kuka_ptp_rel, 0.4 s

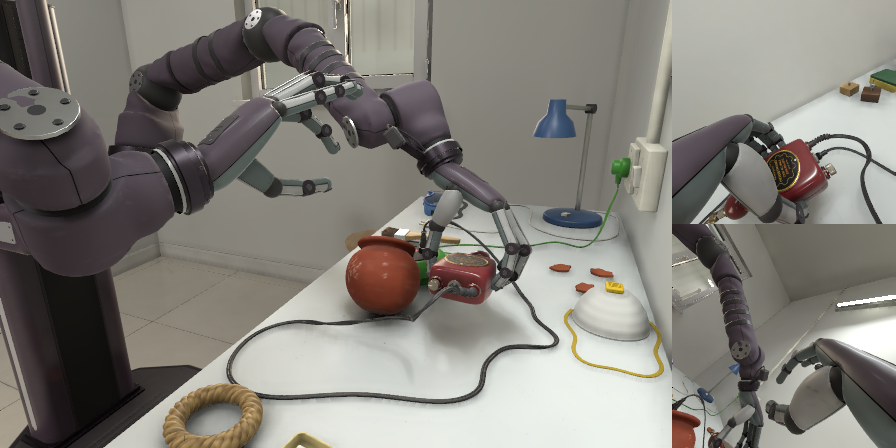R joints 44 55 39 74 59 66 -135, 699 -166 250, 47 77 -42, 5 46 89, 58, tips 19 28 140, 21 70 141, 4 131 139, -14 128 132, -32 121 112. L joints -7 71 14 61 -56 20 49, 830 -36 94, -1 -30 -95, -100 9 -2, 69, tips 15 -1 140, 21 -85 140, 4 -84 141, -13 -81 136, -28 -81 121. Torso joints 528. Camera 933 -600 341, -44 85 -30, 89 45 -3

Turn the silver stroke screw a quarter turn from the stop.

R: PTP_REL {A1 0.02, A2 -0.02, A3 0.01, A4 0.05, A5 0.01, A6 -0.02, A7 -0.03}
R: GRIP(58.2)
L: PTP_REL {A1 -3.73, A2 4.29, A3 -10.29, A4 -1.12, A5 -0.80, A6 -4.22, A7 7.82}
L: GRIP(53.8)
